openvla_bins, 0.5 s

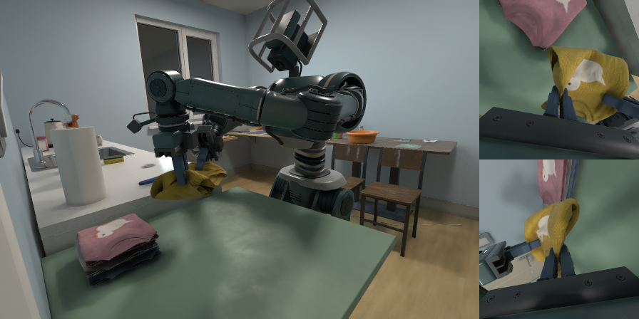R -111 25 655, -15 76 -63, 16 65 74, 7. L -133 45 549, 7 93 36, 21 -37 91, 5. Base. Camera 1182, -5 -97 -23

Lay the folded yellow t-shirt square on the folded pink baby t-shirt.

128 128 128 128 128 128 15 128 128 128 128 128 128 0 136 117 124
